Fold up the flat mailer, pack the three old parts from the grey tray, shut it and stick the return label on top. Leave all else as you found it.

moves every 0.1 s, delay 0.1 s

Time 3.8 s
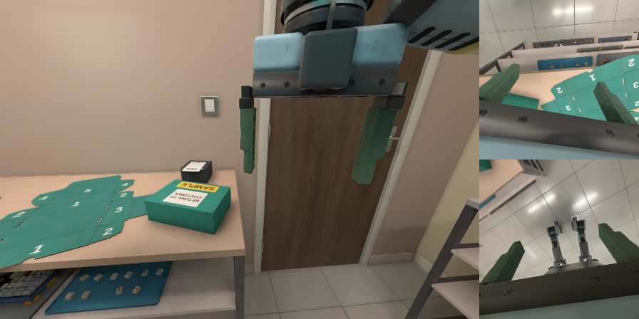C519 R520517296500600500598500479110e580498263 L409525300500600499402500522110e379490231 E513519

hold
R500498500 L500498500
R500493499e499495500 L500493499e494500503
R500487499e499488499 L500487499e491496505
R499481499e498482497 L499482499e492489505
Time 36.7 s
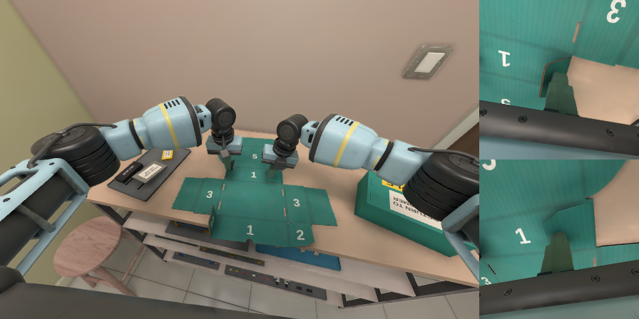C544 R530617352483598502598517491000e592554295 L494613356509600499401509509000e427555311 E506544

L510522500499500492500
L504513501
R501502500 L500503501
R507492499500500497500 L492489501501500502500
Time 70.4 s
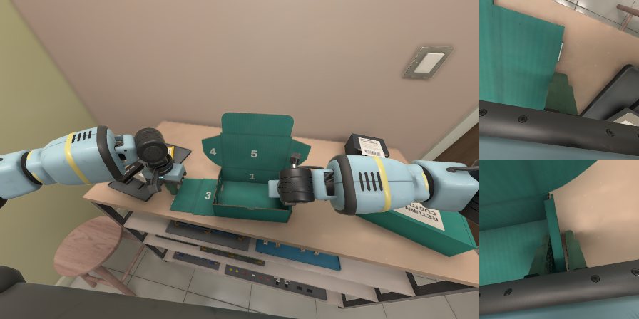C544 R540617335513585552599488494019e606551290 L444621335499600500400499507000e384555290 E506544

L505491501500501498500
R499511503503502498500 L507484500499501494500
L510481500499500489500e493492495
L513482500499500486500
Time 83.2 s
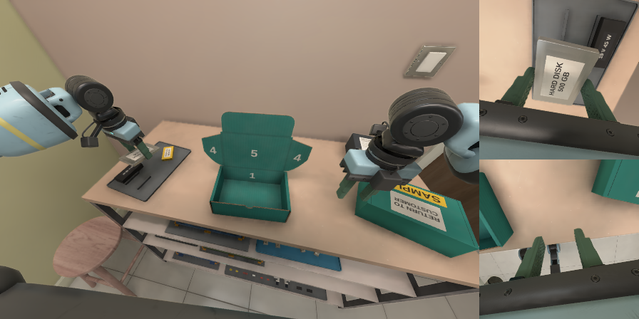C544 R571586310500600500599500489044e633538264 L420591353505599513408500539068e376545282 E506544

L547498466500488500500e504498505
L550500465499488499500e510500511
L553500468499489499500e516500517
L554500472499490499500e522499522
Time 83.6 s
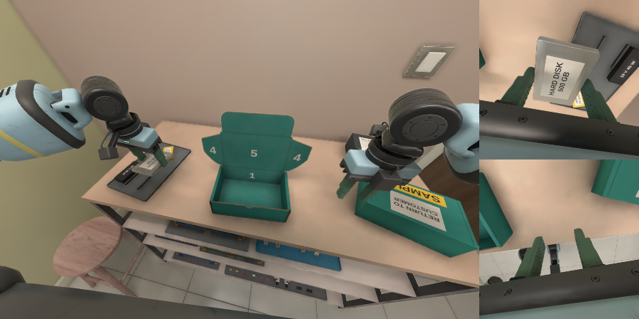C544 R571586310500600500599500489044e633538264 L441590339503599514403500523068e380544287 E506544

L555502478499492500500e529500527
L556502484500495500500e535500529
L556503489500497500500e541500529
L557503493e546501528
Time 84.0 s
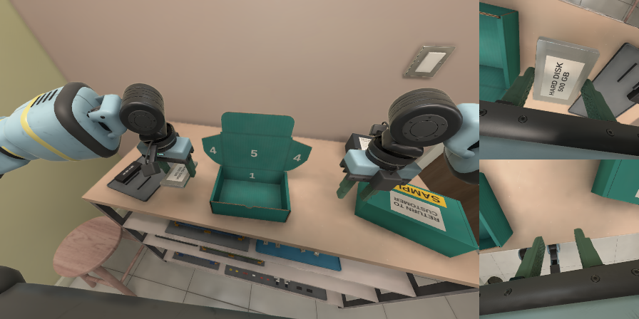C544 R571586310500600500599500489044e633538264 L465590331501599514401499513068e395544299 E506544

L557503497e548501525
L557503498e550501522
L557503498e551500518
L557503497e553500514
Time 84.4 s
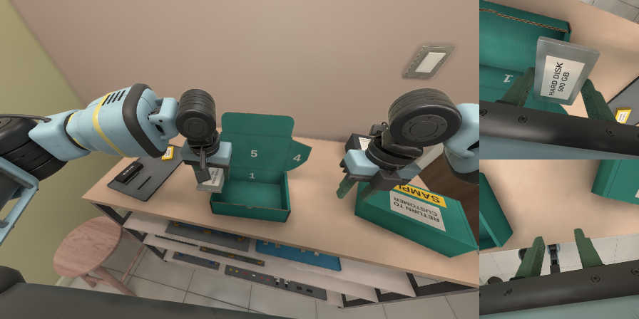C544 R571586310500600500599500489044e633538264 L490592329501599513401499512068e417544309 E506544

L556502498e552500510
L552503498e549500506
L542502498
L530500499
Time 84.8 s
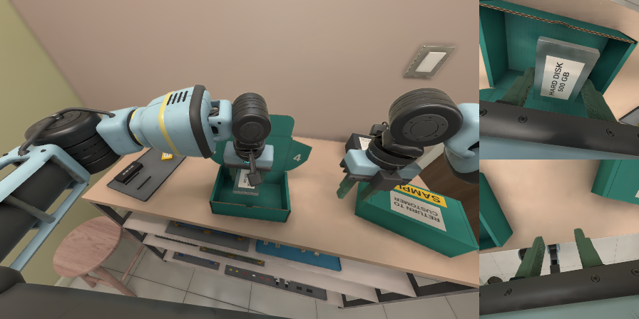C544 R571586310500600500599500489044e633538264 L513593329501599513401499512068e438544312 E506544

L515501499500500499500
hold
hold
hold
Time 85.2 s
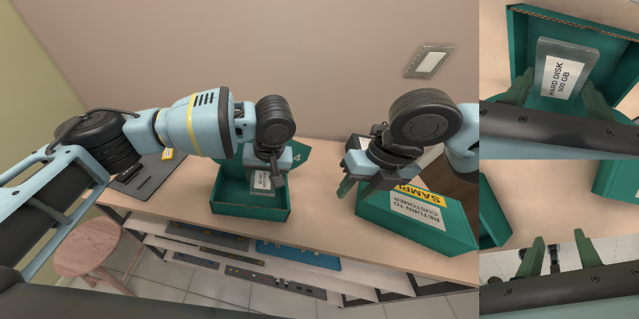C544 R571586310500600500599500489044e633538264 L519593328501599513401500512068e442545312 E506544

L500513503
L501526505
L501536505
L501539503
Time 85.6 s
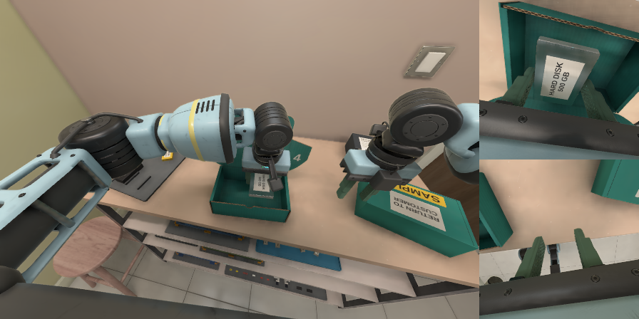C544 R571586310500600500599500489044e633538264 L519601330501599513401500512068e442550312 E506544

L500538501e500518498
L500533500e500514498
L500525500e500511498
L500518500
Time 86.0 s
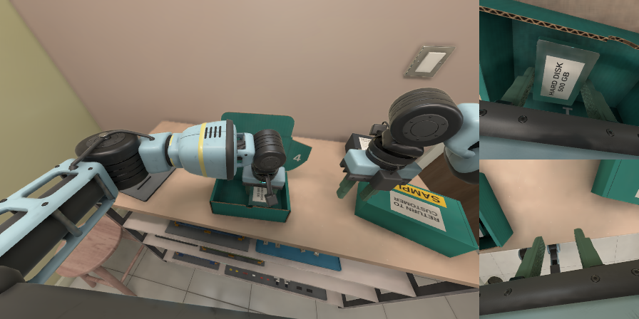C544 R571586310500600500599500489044e633538264 L519617330501599513401499512068e442557311 E506544

L500509500
L500505499499500500513
hold
hold
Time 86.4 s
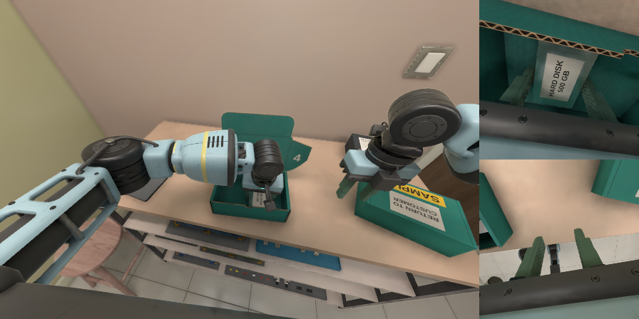C544 R571586310500600500599500489044e634538264 L519620330501599514401500512081e443558311 E506544

hold
L499500500
L499488500
L499472499
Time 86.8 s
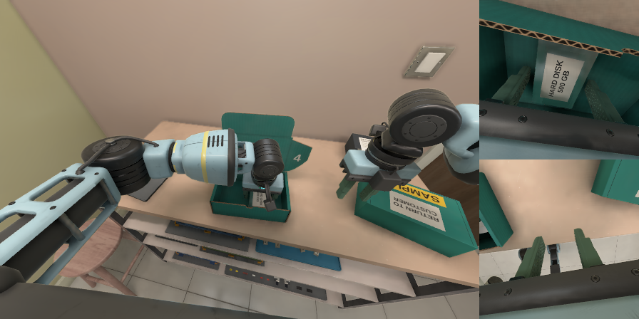C544 R571586310500600500599500489044e633538264 L519618330501599513401499512081e442557311 E506544

L499456499
L497450498e496472503
L483454499
L466464499
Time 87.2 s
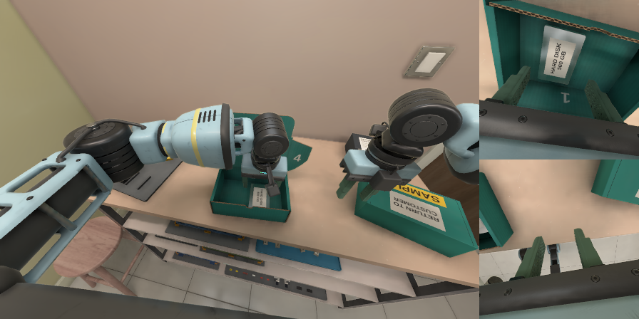C544 R571586310500600500599500489044e633538264 L516598330501599513401500512081e439547312 E506544

L449478501
L438490502500500500500
L434496502e437498486
L434496502e439496481
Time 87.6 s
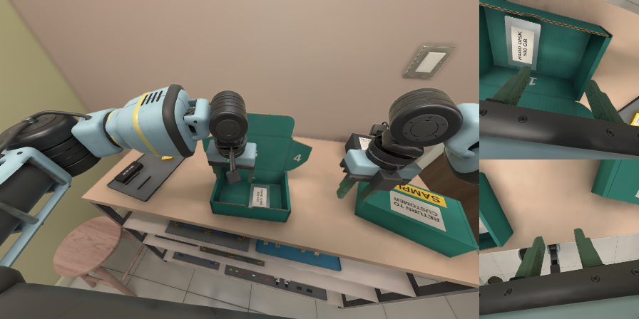C544 R571586310500600500599500489044e634538264 L491592330502599514401500512081e415545308 E506544

L434496502e442498476
L434496503500500501495e444499471
L434497506500501501500e447499467
L434499508500502500494e453500465
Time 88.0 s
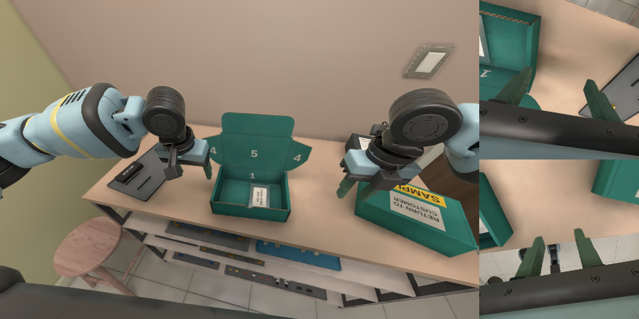C544 R571586310500600500599500489044e634538264 L462590331502599514401500513076e390544296 E506544

L434500511500503500500e457501463
L435500515500504501500e465501465
L436501518500505501500e471500467
L436504520500506500500
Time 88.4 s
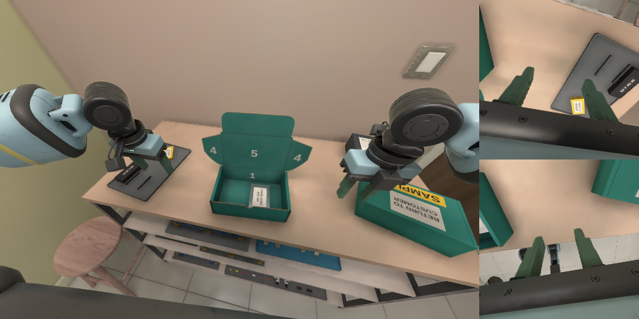C544 R571586310500600500599500489044e634538264 L434590337503599514402500519071e374545280 E506544

L436504522500507500500
L437503523500507501500
L439503522500507501500
L443503520500506501500
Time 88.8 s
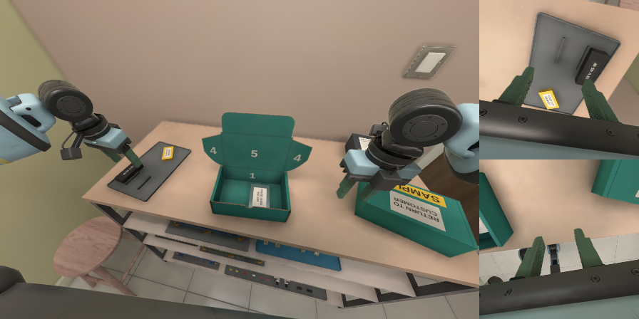C544 R571586310500600500599500489044e634538264 L406592346504599513404500529071e368545271 E506544

L454503516501505501500
L468502512501504501500e499496499
L484501506e500495501
L495499502e500499500
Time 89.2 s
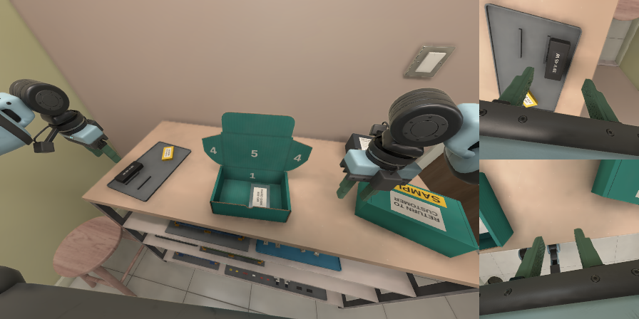C544 R571586310500600500599500489044e634538264 L391593350504599513406500534071e367544270 E506544

hold
hold
L504512504
L508523508500499499494
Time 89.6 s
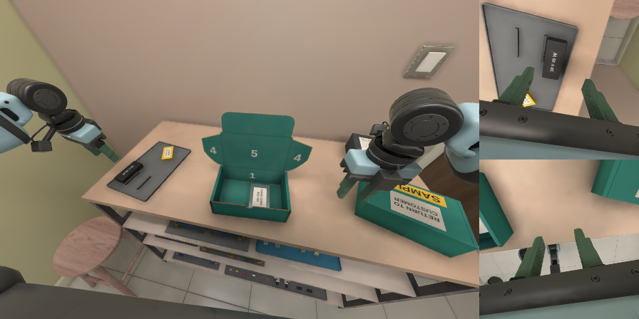C544 R571586310500600500599500489044e633538264 L391594351504599513406499534071e367545271 E506544

L510532512
L509535513500499500493
L507533509500499500493
L504528504
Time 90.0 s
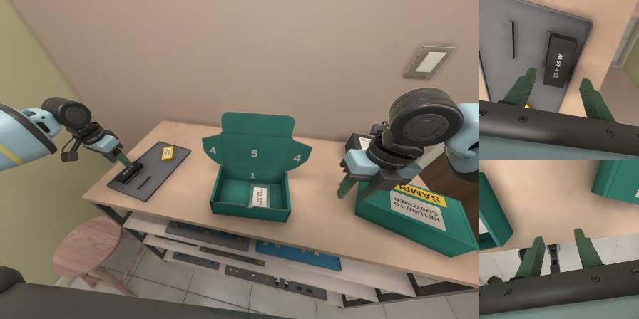C544 R571586310500600500599500489044e633538264 L395608356505599513405500532058e371550275 E506544

L501524501
L500521500
L500513500
hold
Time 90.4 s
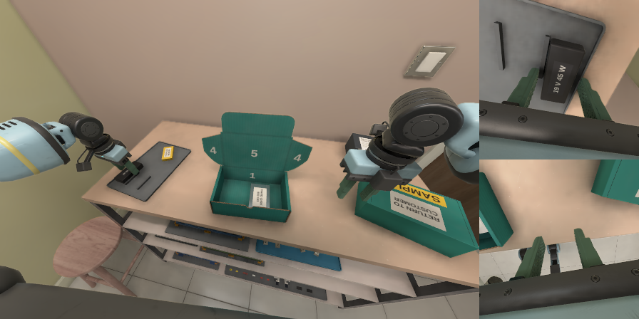C544 R571586310500600500599500489044e634538264 L395617356504599513405500532058e371553276 E506544

hold
L500500500500500500493
hold
hold
L500500500500500500493
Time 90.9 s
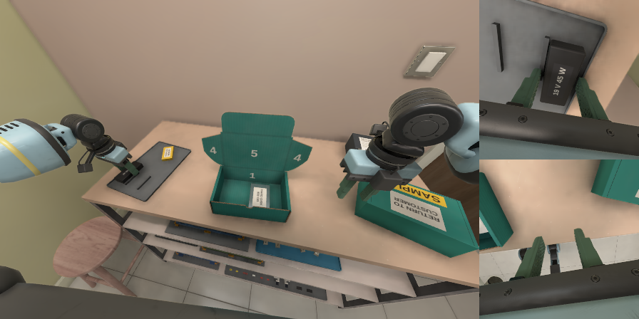C544 R571586310500600500599500489044e633538264 L395617356504599513405500532051e371553276 E506544

hold
L500500500500500500493
hold
L500500500500500500493
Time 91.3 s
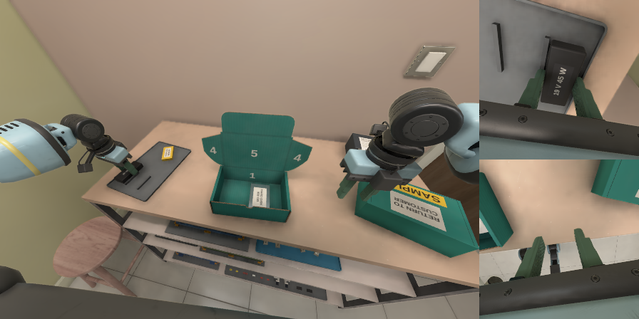C544 R571586310500600500599500489044e633538264 L395617356504599513405500532041e371553276 E506544

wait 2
L500498500500500500504
L500487500
L500474500
L500463500e498485499
L500458500
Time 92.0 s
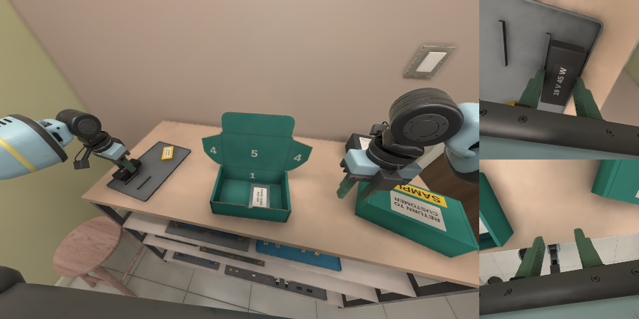C544 R571586310500600500599500489044e634538264 L395610356505599513405500532041e371549275 E506544

L500462500
L500472499
L500485500
L500495500
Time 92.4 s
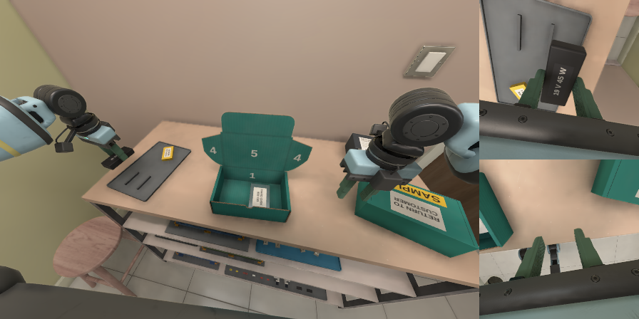C544 R571586310500600500599500489044e633538264 L395596356505599513405500532041e371546275 E506544

hold
hold
L509490496
L521481490500499500500
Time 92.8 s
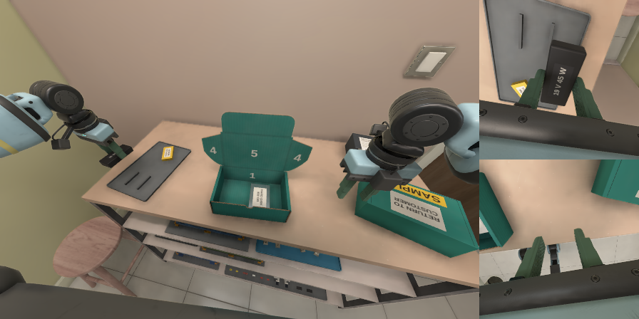C544 R571586310500600500599500489044e634538264 L397594355505599513405500532041e371545275 E506544

L537483482500497500500
L551492476500495500500
L558497472500493500500e505497507
L560499471499493499500e508497511
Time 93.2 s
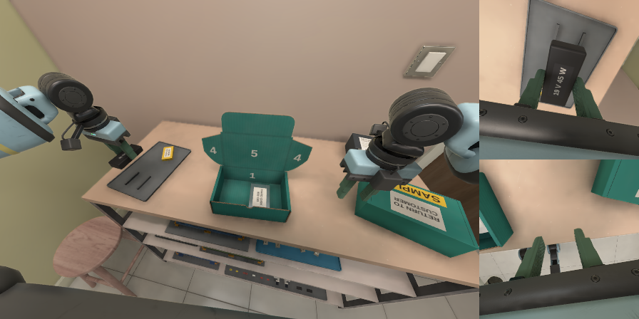C544 R571586310500600500599500489044e633538264 L417589346503599514403499525041e371544276 E506544

L561499472499493499500e512498516
L562501473499493499500e519500523
L562501476500494500500e525500528
L562502479500495500500e530500531
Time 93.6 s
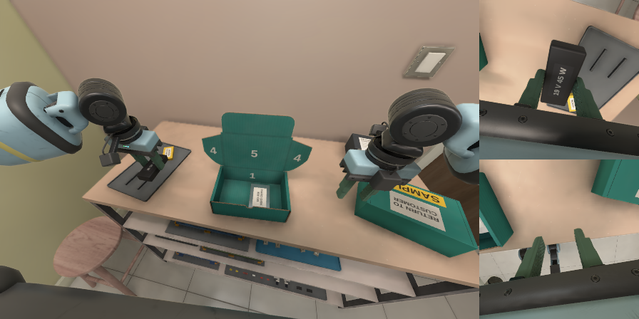C544 R571586310500600500599500489044e634538264 L443590335502599514401500515041e379544286 E506544

L562502485500497499500e536500533
L562502489499498499500e541500533
L561503494e547500532
L561504497500499500500e551501529
